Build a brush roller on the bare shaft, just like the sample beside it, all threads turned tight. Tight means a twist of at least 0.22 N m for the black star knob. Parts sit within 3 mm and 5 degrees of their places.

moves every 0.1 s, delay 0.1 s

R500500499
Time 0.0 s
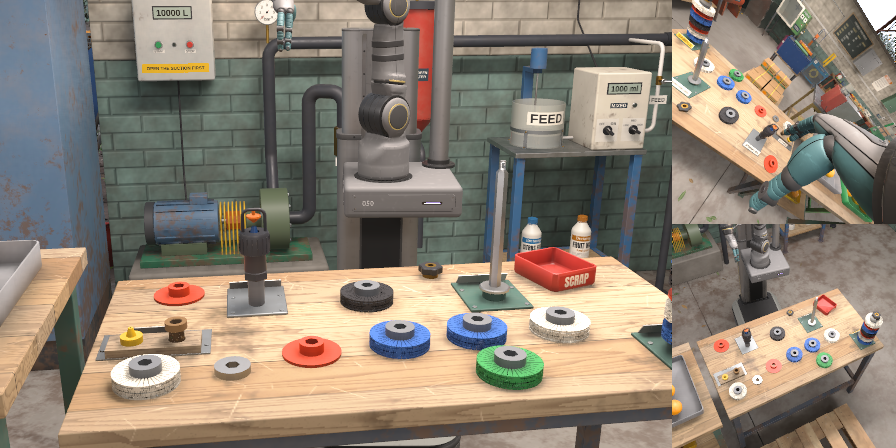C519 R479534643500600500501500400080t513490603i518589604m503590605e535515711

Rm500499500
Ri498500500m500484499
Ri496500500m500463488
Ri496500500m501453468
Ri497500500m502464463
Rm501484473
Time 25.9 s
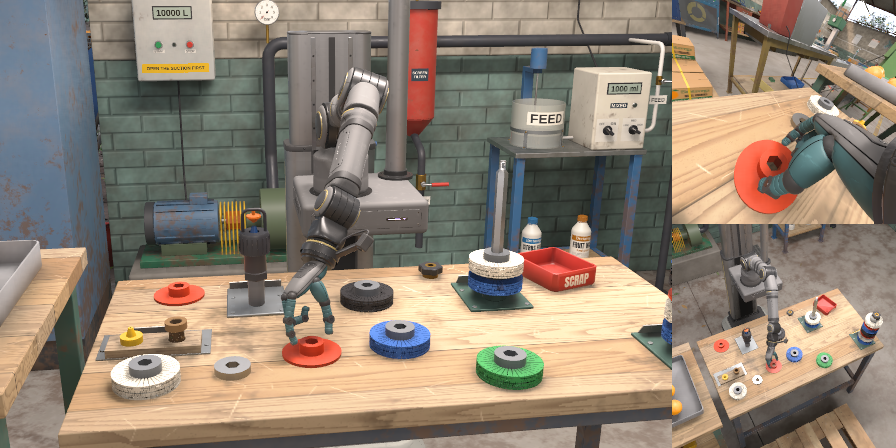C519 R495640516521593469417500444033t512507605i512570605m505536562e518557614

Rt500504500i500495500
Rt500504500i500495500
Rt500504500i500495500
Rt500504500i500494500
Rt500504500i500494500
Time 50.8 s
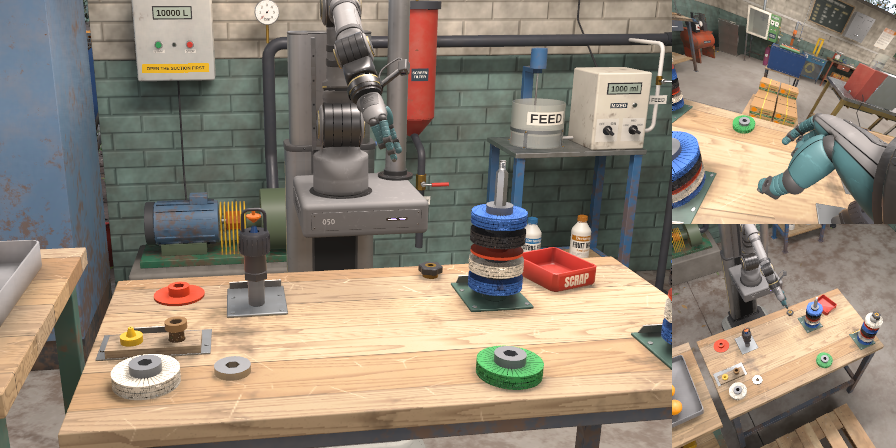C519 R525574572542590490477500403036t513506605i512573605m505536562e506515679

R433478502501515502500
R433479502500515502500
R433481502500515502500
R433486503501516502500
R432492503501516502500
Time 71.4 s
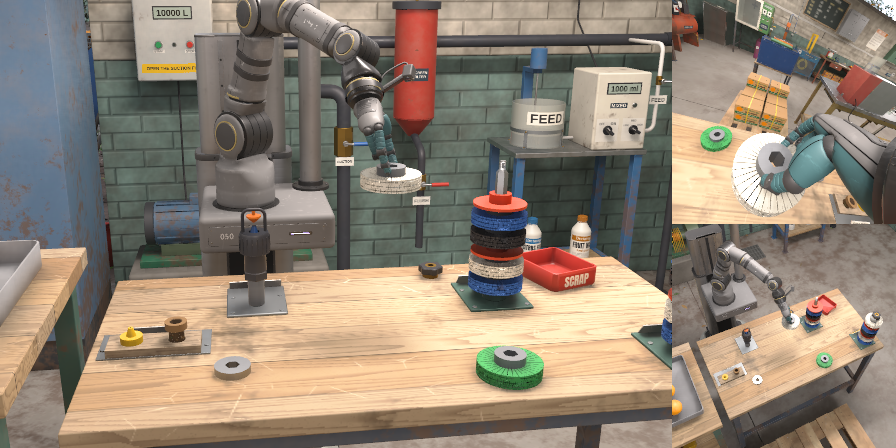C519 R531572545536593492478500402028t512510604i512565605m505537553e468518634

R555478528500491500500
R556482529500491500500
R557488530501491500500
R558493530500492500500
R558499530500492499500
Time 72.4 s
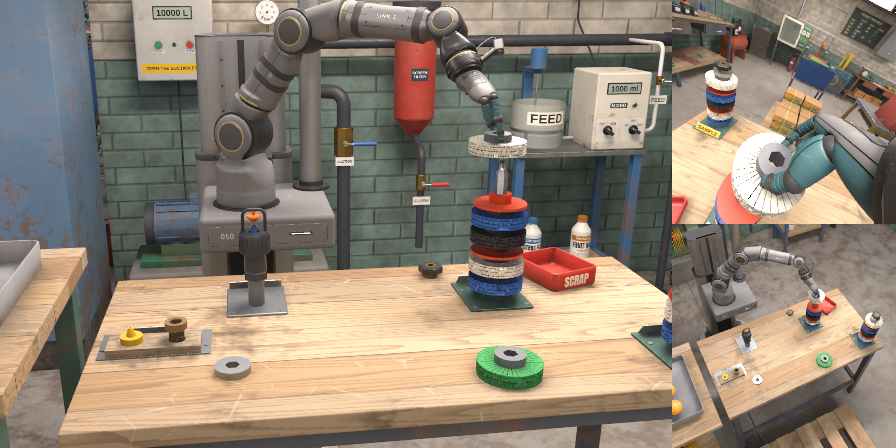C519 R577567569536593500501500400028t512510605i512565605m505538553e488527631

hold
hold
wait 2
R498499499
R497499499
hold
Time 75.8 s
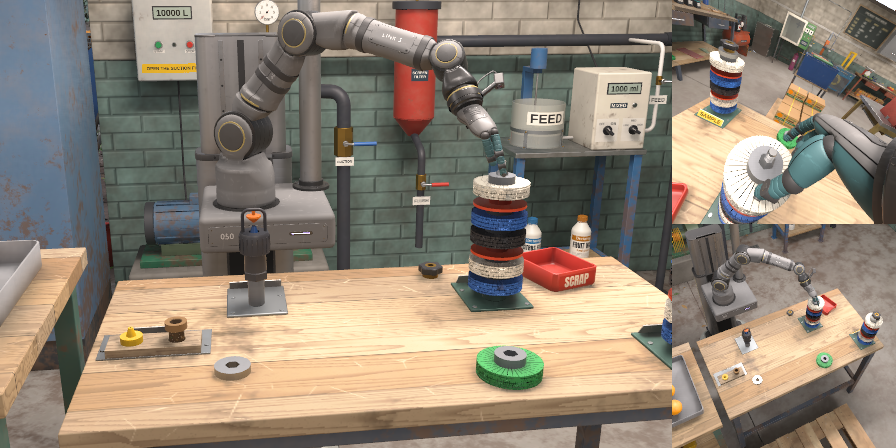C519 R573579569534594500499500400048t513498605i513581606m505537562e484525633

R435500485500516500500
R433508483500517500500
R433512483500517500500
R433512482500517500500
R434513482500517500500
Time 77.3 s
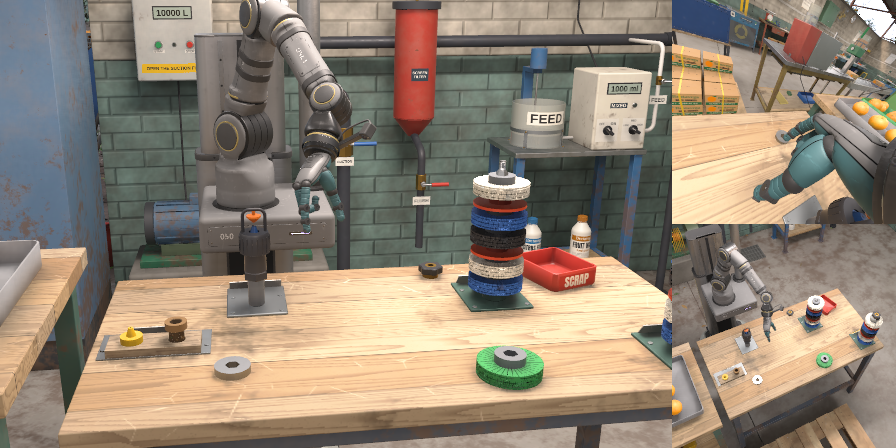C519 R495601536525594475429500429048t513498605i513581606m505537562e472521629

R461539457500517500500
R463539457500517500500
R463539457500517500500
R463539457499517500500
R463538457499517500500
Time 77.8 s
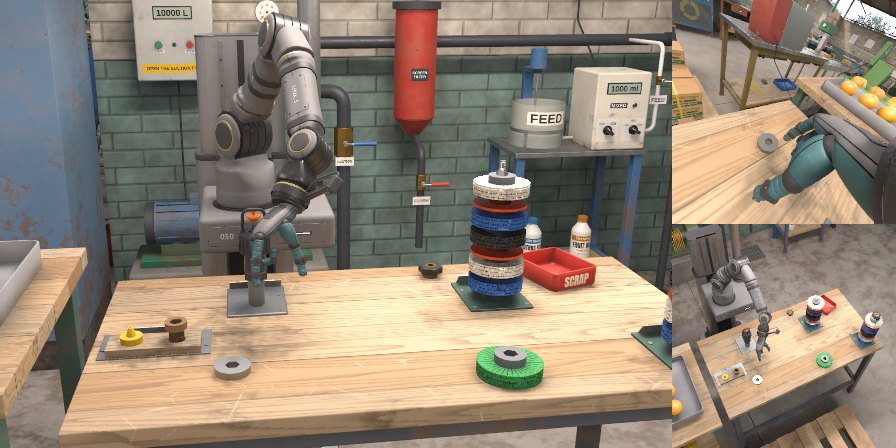C519 R479618518518594470413500450048t513498605i513581606m505537562e480534610

R465537459499516500500
R470531465499514500500
R477524474499511500500
R487514485
hold
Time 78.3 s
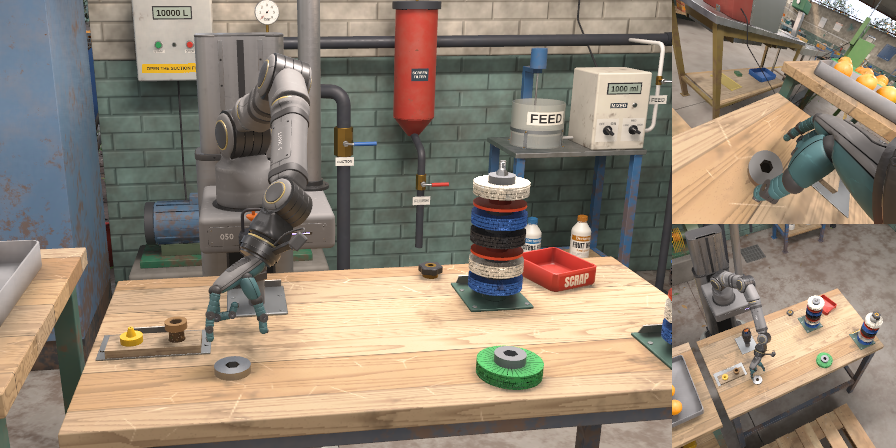C519 R465632502511593466405500470048t513498605i513581606m505537562e480550596

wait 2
R499499500
hold
R499504500
R500513500
R500522500t500504500i500496500
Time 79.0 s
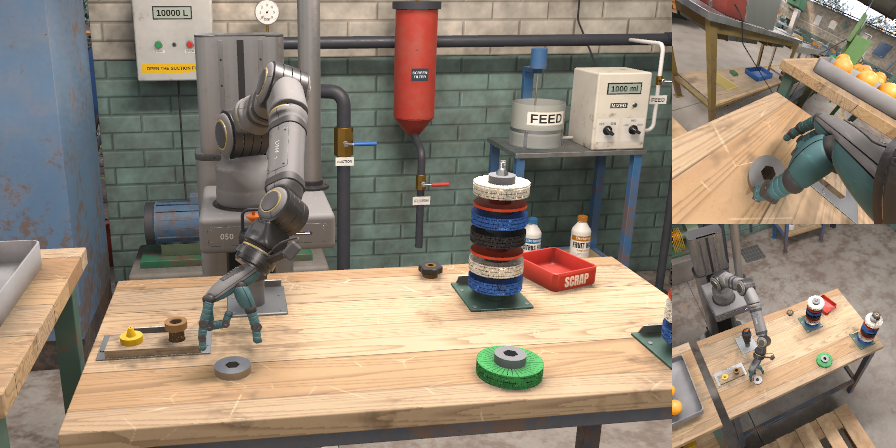C519 R464634501510593466404500471048t513498605i513581606m505537562e480552595

R500527501
R499523501t500504500i500496500
Rt500504500i500496500
R499505500i500496500
Rt500503500i500496500
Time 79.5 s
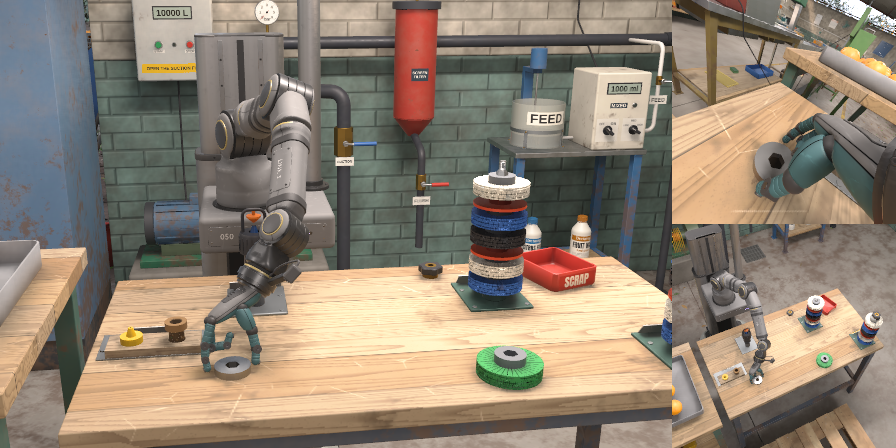C519 R464643502510593466404500470040t513503605i513575606m505537562e481557593

Rt500503500i500496500
Rt500498500i500496500
Ri500496500
Rt500503500i500498500
R500500501t500511500i500492500m500500498
Rt501517499i501486498m500500497
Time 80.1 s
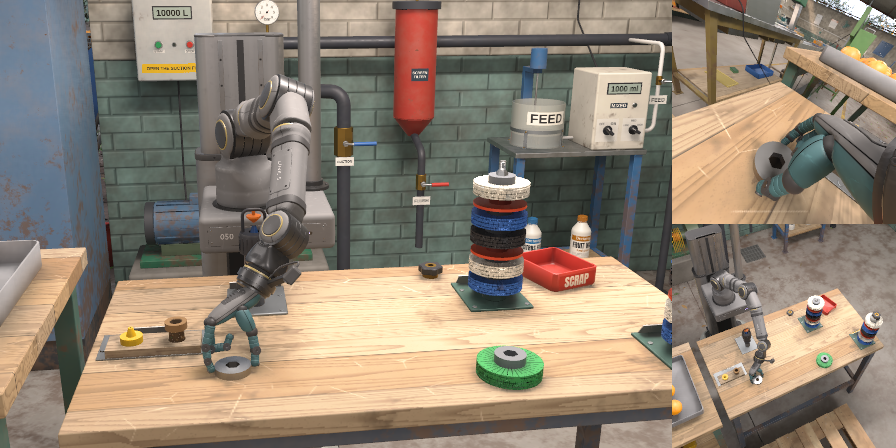C519 R464643502510593466404500470037t513504605i513570606m505537562e481557593

Rt500516499i501485498
Rt500517498i501483497m500500497
hold
Rm500500497
hold
R500499500
R500496501m500500498
R501486501
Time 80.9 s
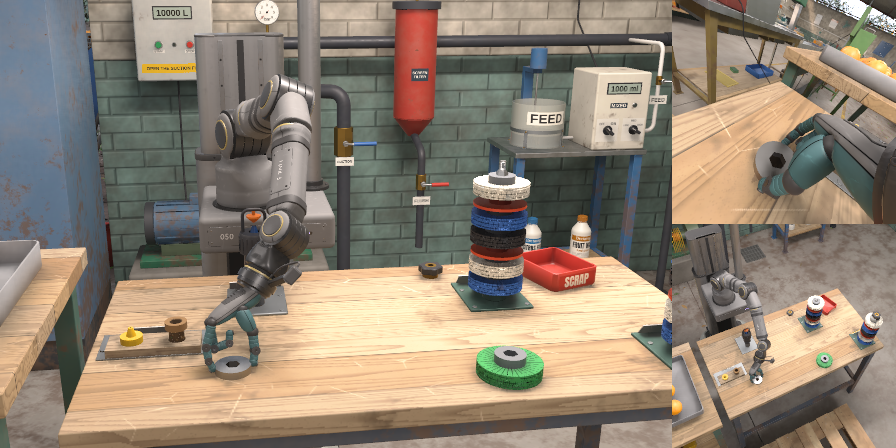C519 R464643502510593466404500471034t513506604i513568605m505537556e481557593

R503474503500498500500
R513461508500494500500m500500498e495468515
R525453515500489500500e497460524
R537452522500485500500
R544456527500481500500
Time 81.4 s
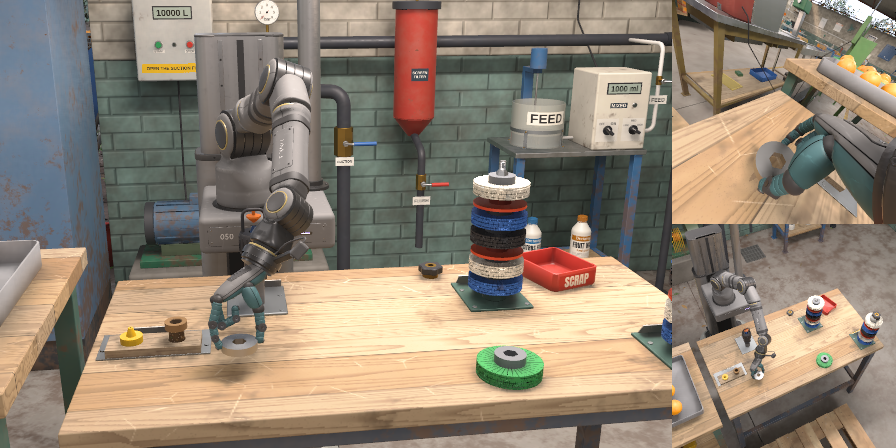C519 R470630505513593466407500463034t512506604i512568605m505537553e481544601

R548460530501480500500
R549461530501479500500
R549461530501479500500
R549461529500479500500
R549462529500479499500
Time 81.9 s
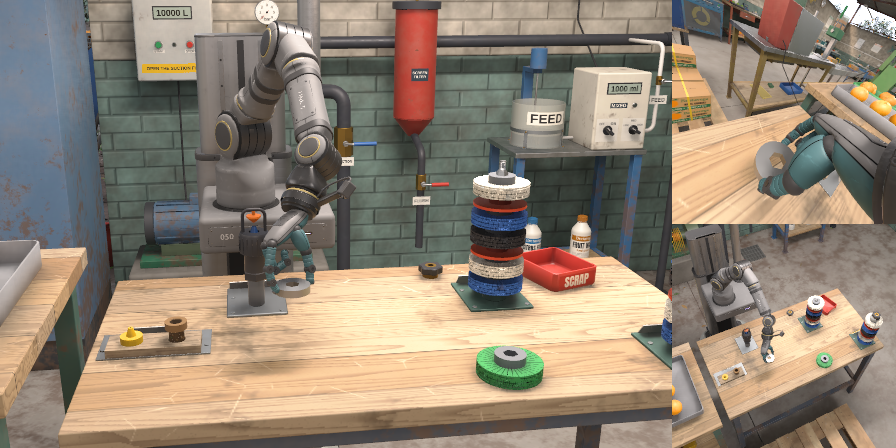C519 R492612518522593472423500437034t512506604i512568605m505537553e479529616

R549462529500479499500
R549462529501479499500
R549461530501479500500
R550461529500480500500
R550462529500479500500
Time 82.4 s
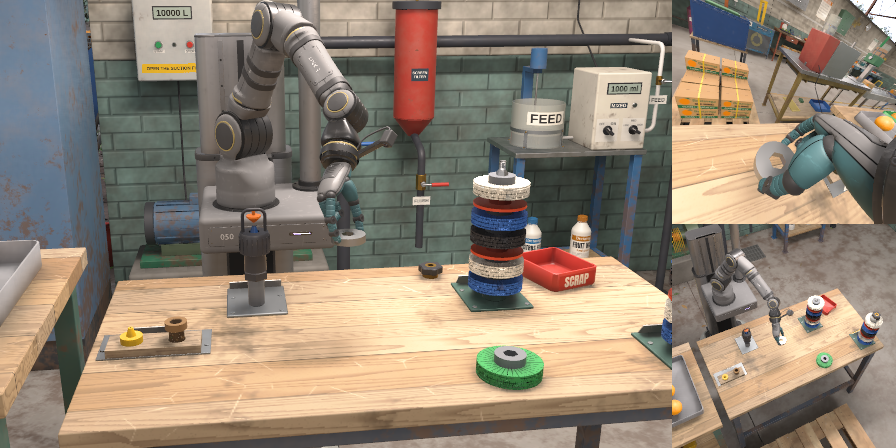C519 R514596531530593481447500416034t512506604i512568605m505537553e473522627

R550462529500479500500
R549462529500479500500
R550463530500479499500
R551466530500479499500
R553471531501479499500
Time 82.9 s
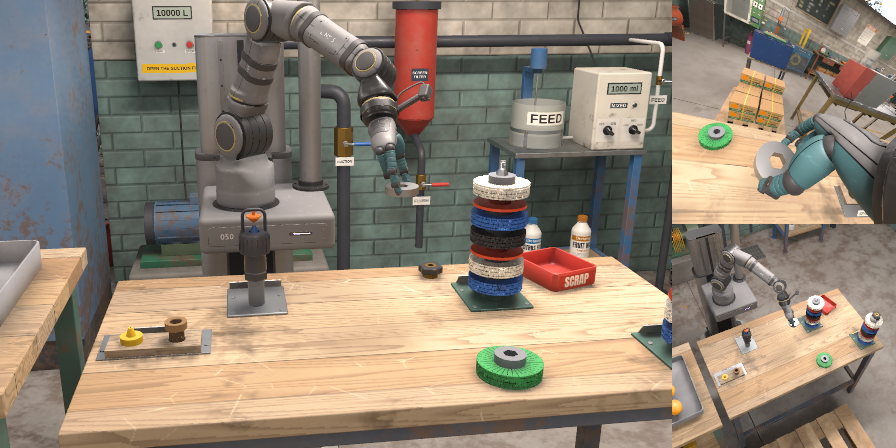C519 R536580545534593491475500403034t512506604i512568605m505537553e471520631

R555476532500478500500
R557483533500478500500
R558489533500478500500
R558495534500479499500
R557499533500480499500
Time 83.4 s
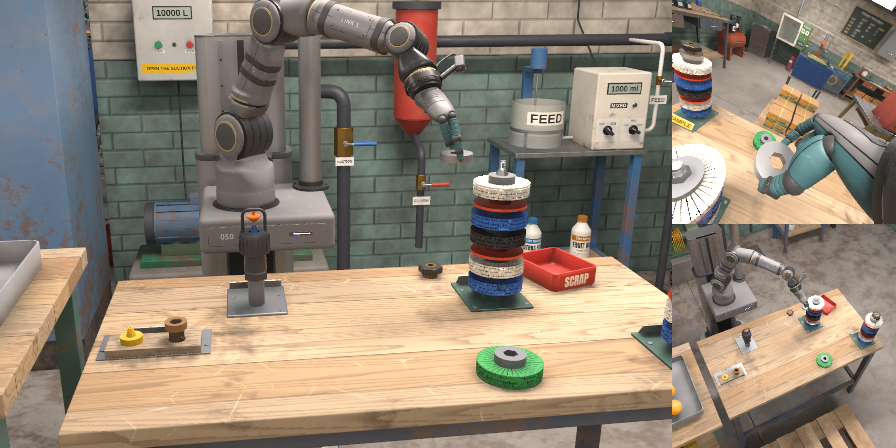C519 R561572559535594503508500400034t512506604i512568605m505537553e477522630

R548501528500483499500
R537501521501486499500
R520501512
hold
R500499501500499500500
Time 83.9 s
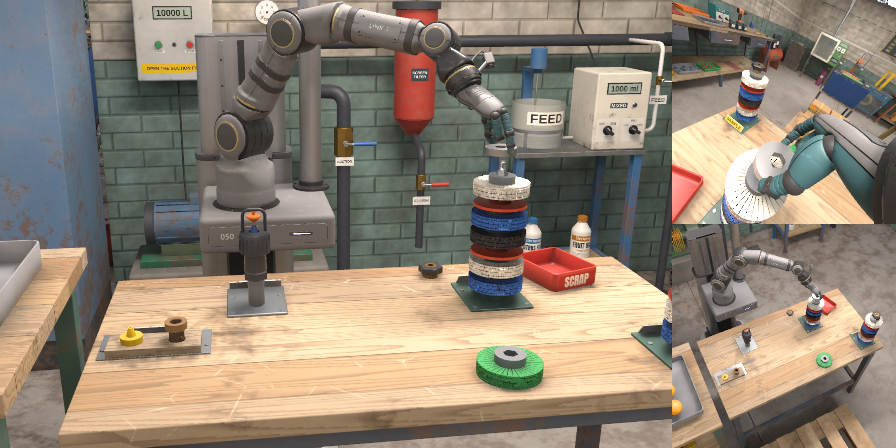C519 R579572570534593511529500404034t512506604i512568605m505537553e483526627

hold
hold
R500505499500499500500
R500512499500498500500
R500518499
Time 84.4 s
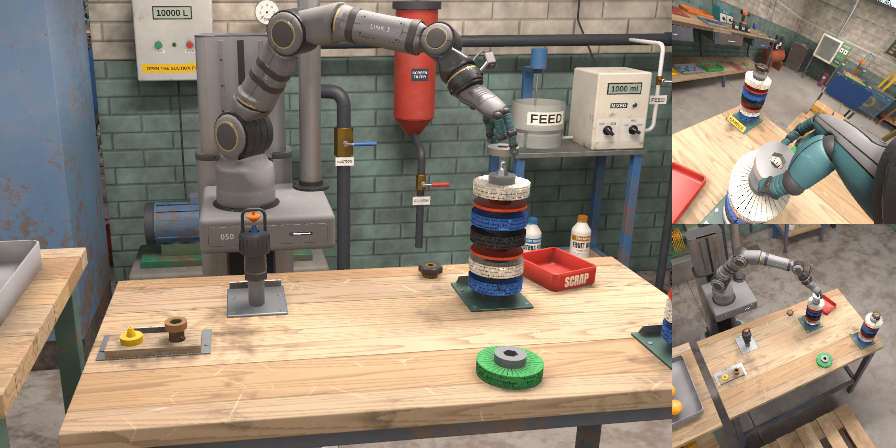C519 R579573570534593511530500405034t512506604i512568605m505537553e484527627

R499519499
R499518500
R499516500t501513500i501488499m500501500
R499510500500500501500t500504500i500496500m500501500
R499504499499500502500t500499500i500501500m500499500
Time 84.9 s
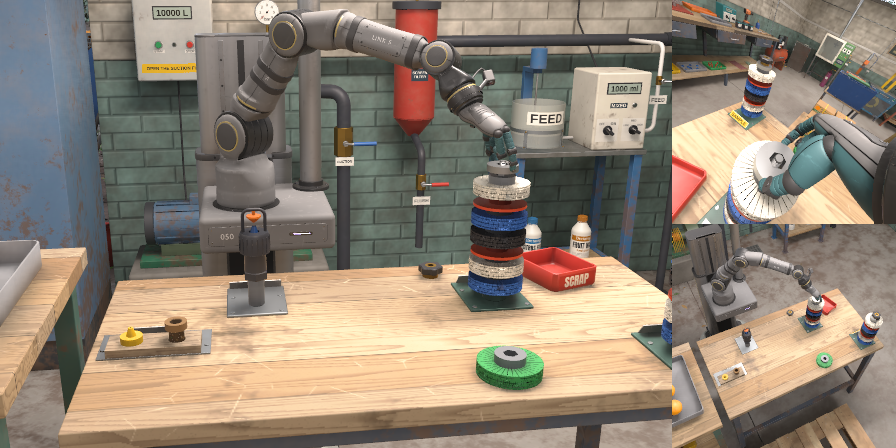C519 R579582570534593511531500405035t512506604i512569605m505538553e484527626

Rt500499500i500501500m500499500
Rt500498500i500502500
Rt500498500i500502500
Rt500495500i500507500m500500501
Ri500507500m500500505
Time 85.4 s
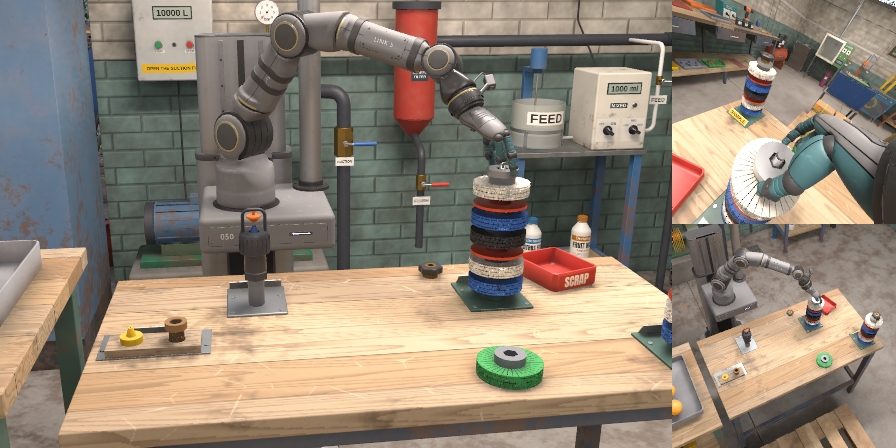C519 R579582570532594511531500405040t512502604i512573605m505537553e485527626

Rt500498500
R498498500t501502500i501500500m500500505
R494489499500499500500m500500505
R488480498500498501500i500499500
R474478499499492502500
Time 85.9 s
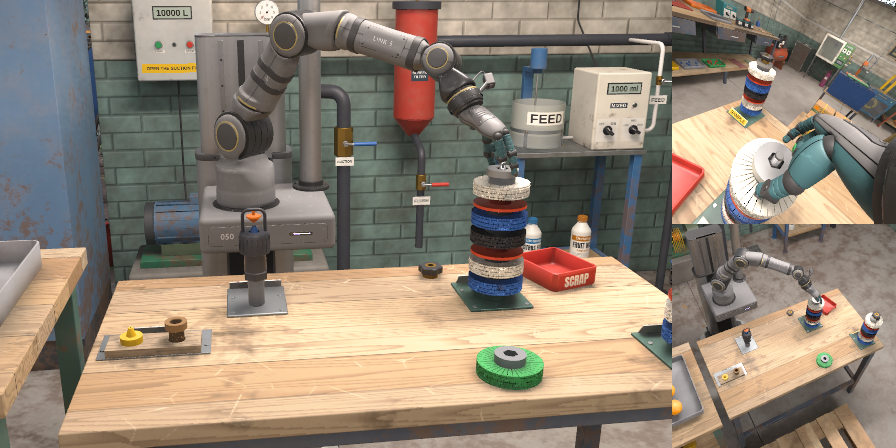C519 R578579570532594511532500405043t513501604i513577605m505536561e483527627

R462484501499486503500t500501500m500500501
R453498504498480504500
R453509506497478505500
R458520509497477506500
R464525511497477506500
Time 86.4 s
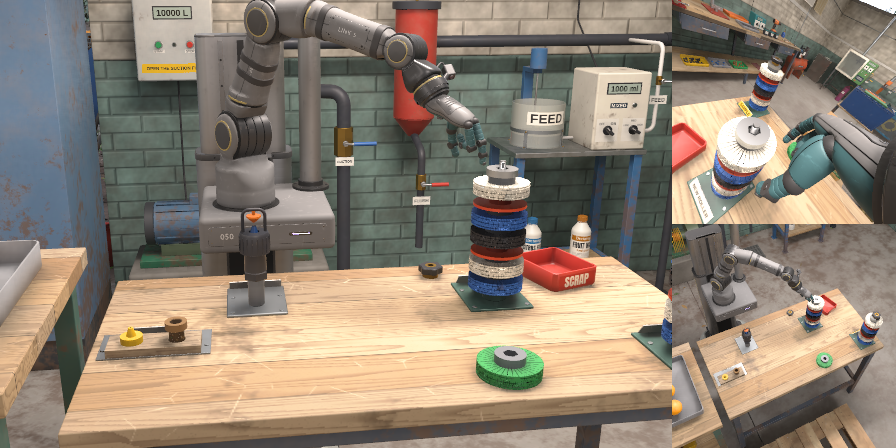C519 R560579572523596515556500417042t513502604i512577605m505536562e469520630

R472529514497477505500
R478532516496477504500
R485535519496477504500
R490537521495476504500
R495539522495476504500
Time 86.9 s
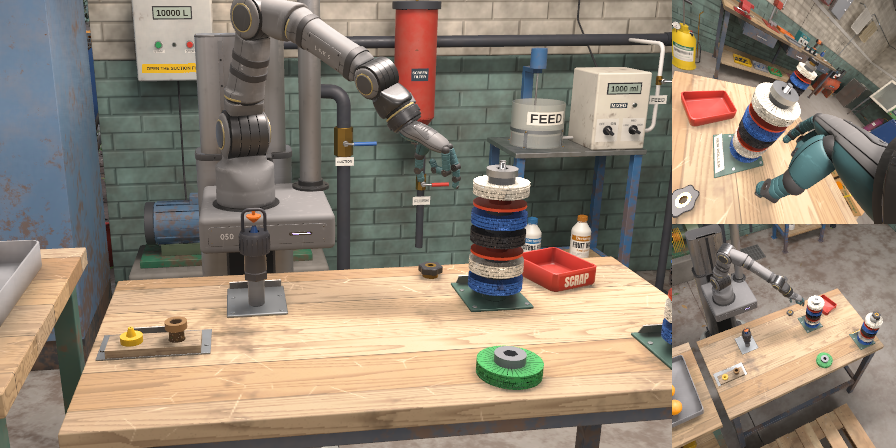C519 R550593579511598515581500441042t513502604i512577605m505536562e465519630

R498541524495476503500
R501543525495477503500
R503544526494477502500
R504544526494477502500
R504544527494477501500
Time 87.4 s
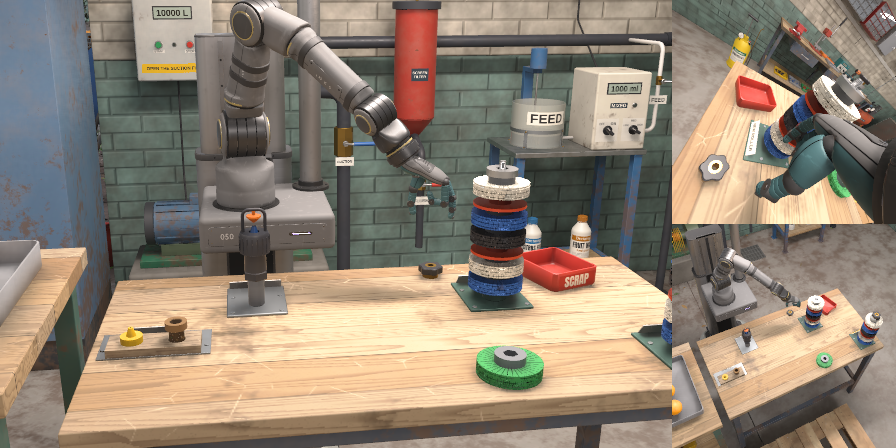C519 R551612590502600508596500473042t513502604i512577605m505536562e466522621

R504544526494477501500
R504542526495478501500
R503536522495481500500
R502527517497486500500
R501515510498492500500
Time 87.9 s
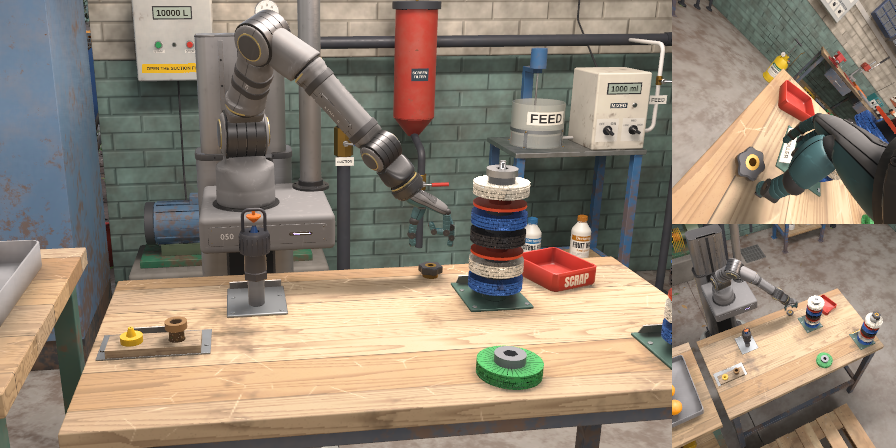C519 R552630600500600501600500503042t513502604i512577605m505536562e470530610

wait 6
R499500499
hold
hold
hold
hold
R500509500
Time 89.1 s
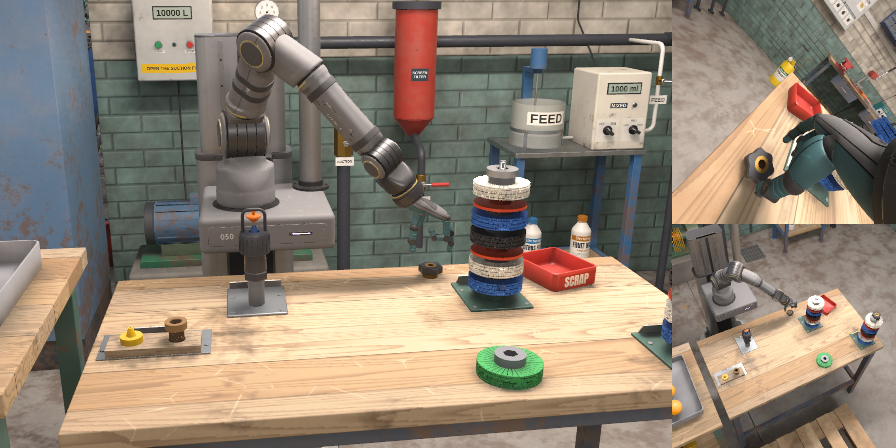C519 R553631601500600500600500506042t513502604i512577605m505536562e470531609

R500519500t500503500i500497500
R500527500t500505500i500495500
R499526500500500499500i500495500
R499518500t499504500i500495500
Rt499504500i500495500
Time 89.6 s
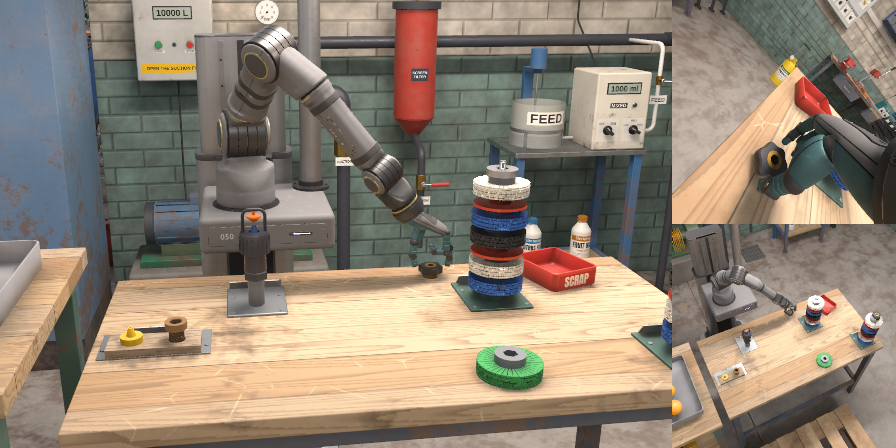C519 R553641601500600500600500506034t513506604i513571605m505536562e473537603

Ri500495500
Rt500504500i500495500
Rt500504500i500495500
Rt501503500i501497500
Rt501509499i501491499m500500499
R499496500t501515498i501485497m500500497
R499488499t501517498i501484497
R499478498500499500500t501518498i502482497m500500497
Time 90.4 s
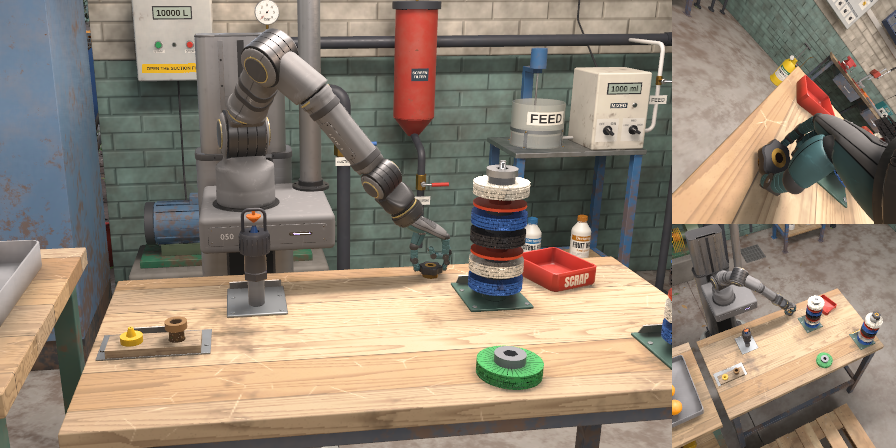C519 R553641601500600500600500506028t513511604i512565605m505537560e473536603

R497464491500496500500m500500497
R494454484500493500500t501518497
R491447474500489500500m500500497
R490447469500486500500
R490447467500484500500
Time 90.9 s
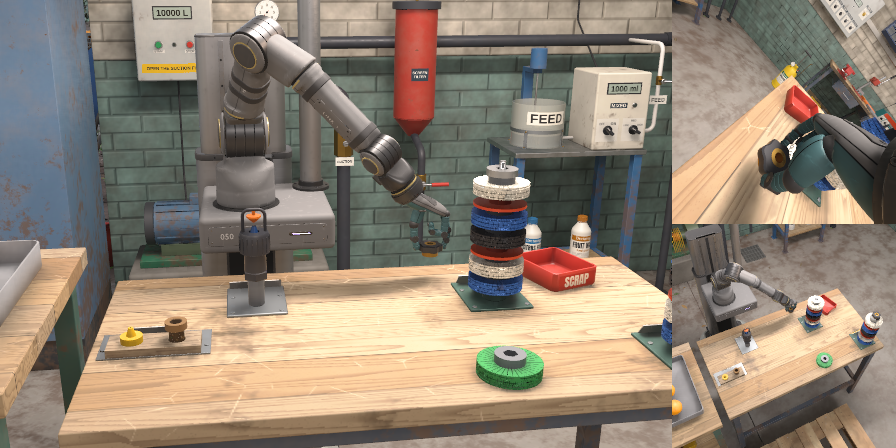C519 R551624596500600500599500515027t513511605i513565605m505537556e464530608

R490446468500483500500m500500498
R490445470500483500500
R490444471500483500500
R491444472500483500500m500501499
R491444473501483500500
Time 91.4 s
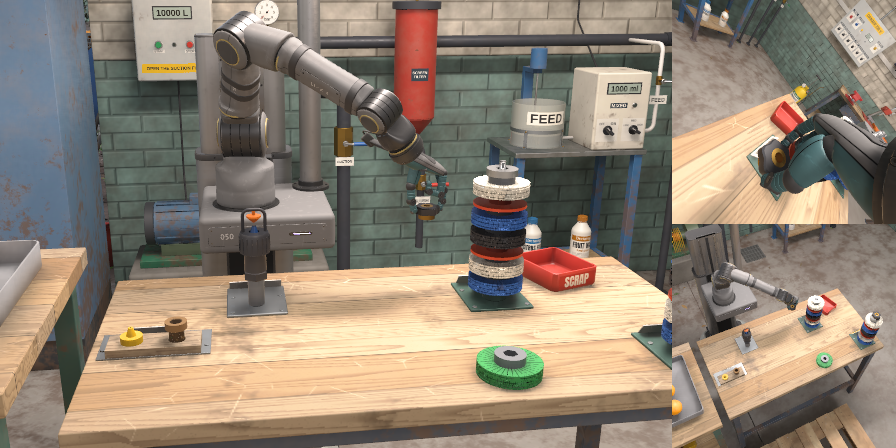C519 R547600582501600500592500539027t512511604i513565605m505537554e459530607

R491444474501483501500
R491444474501483501500
R492444474500483500500
R492446474500484500500
R493455478500487500500
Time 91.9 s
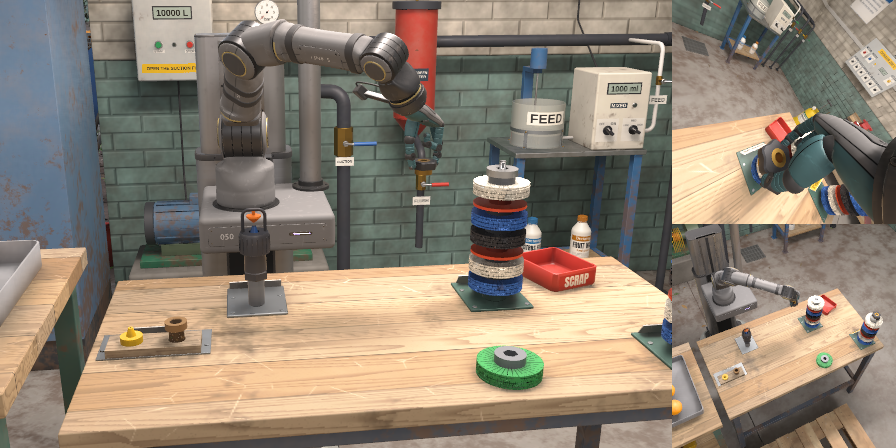C519 R544575571500600500579500562028t512511604i513565605m505538553e466536601

R494467484500490501500
R496481491
R498491497500497500500
hold
R499499500
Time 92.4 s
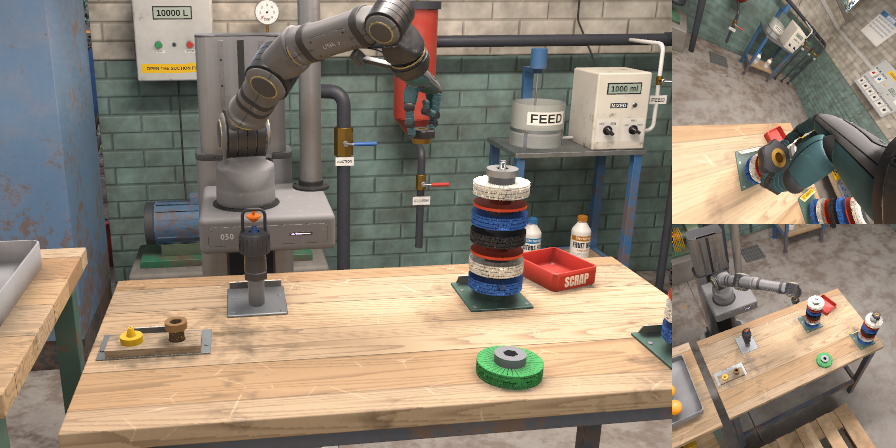C519 R542564565500600500571500570028t512511604i513565605m505538553e475543599

hold
hold
B500501500
B500509500
B500523500
B500540500
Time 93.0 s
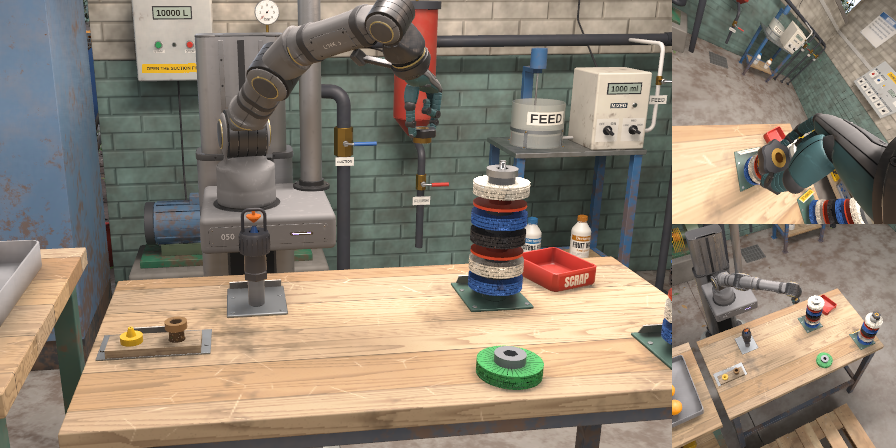C519 R544564566501600500571499571028t512511604i513565605m505538553e479543599

B500552499
B501559499
B501559499
B501554500
B500543500
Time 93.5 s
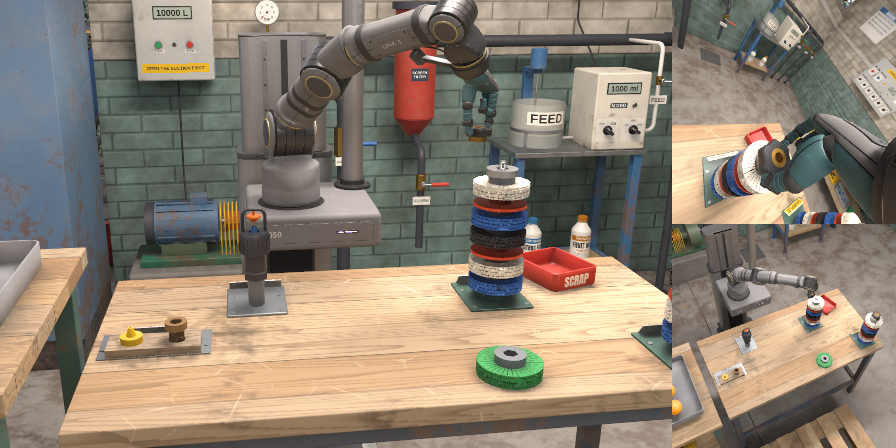C519 R573564569500600500571500570028t512511604i513565605m505538553e506543603

R497499500 B500527500
hold
hold
hold
hold
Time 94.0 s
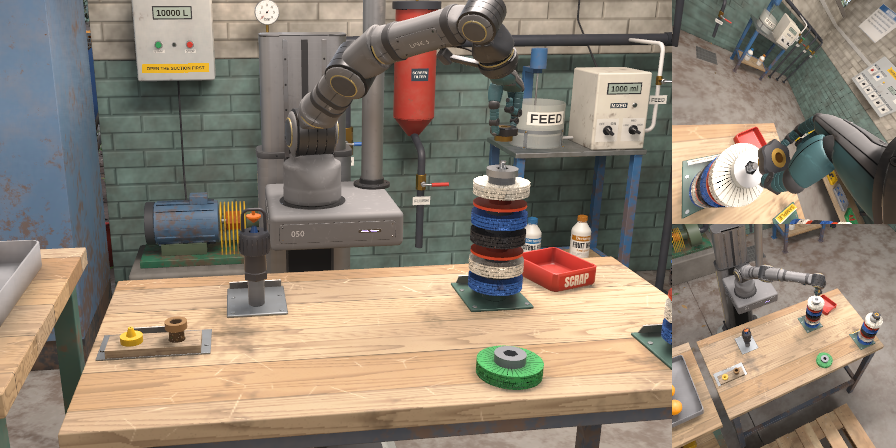C519 R578564570500600500571500570028t512511604i513565605m505538553e512543603

hold
hold
hold
R499502500500497500500
R498506500500494500500
R498511500500490500500
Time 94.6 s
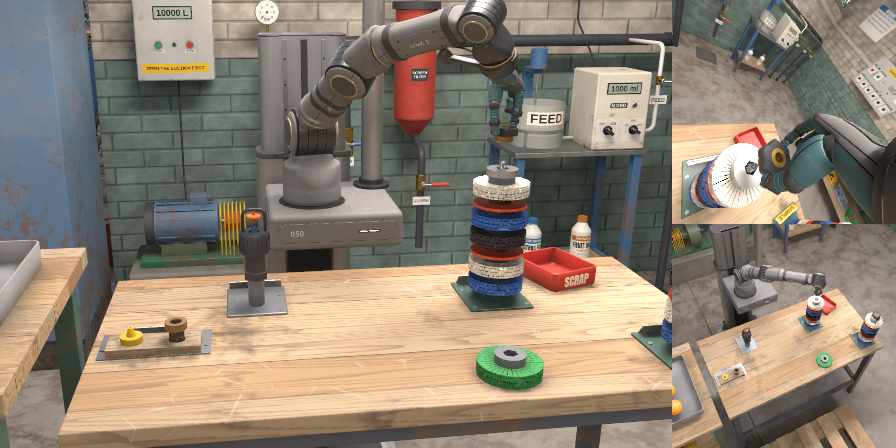C519 R579565570500600500570500572028t512511604i513565605m505538553e513544603

R498514500500487500500
R499513500500487500500
R500511500500489500500
hold
hold
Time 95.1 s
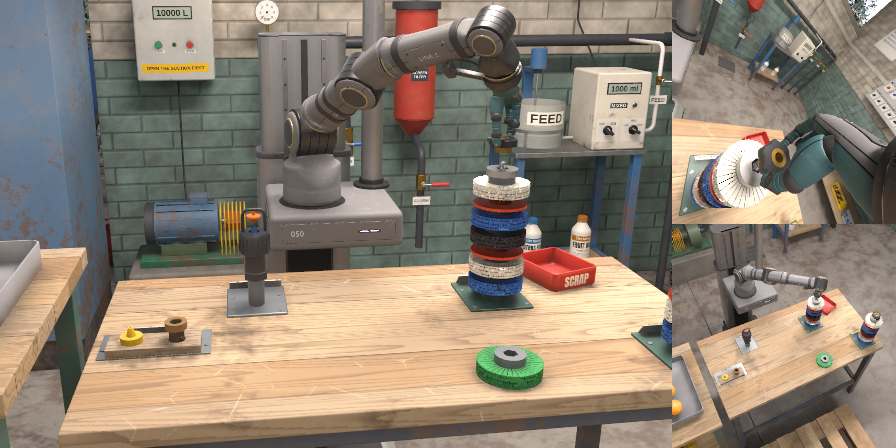C519 R579570570500600500557500582028t512511604i513565605m505538553e518549602

hold
hold
hold
R499505501
R500511502
R500514502
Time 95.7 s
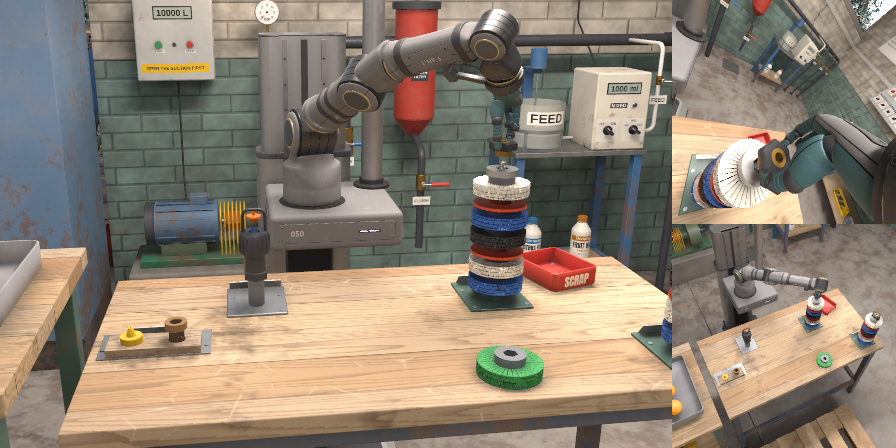C519 R579572570500600500556500583028t512511604i513565605m505538553e516548602

R500512501
hold
R499503500
hold
hold
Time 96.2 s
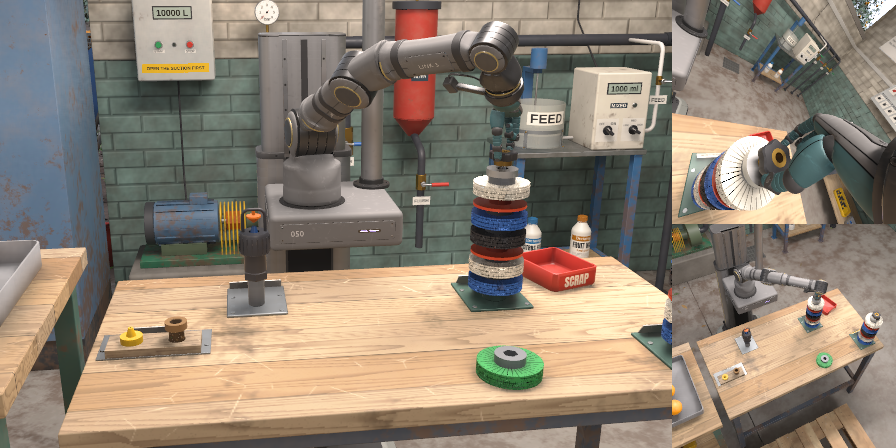C519 R579576571500600500556500583027t512511604i513565605m505538553e514547601

hold
R499499500500514500500
R499499500500531500500
R499499500500550500500
R499500500500561500500
R499500500500567500500t503517497
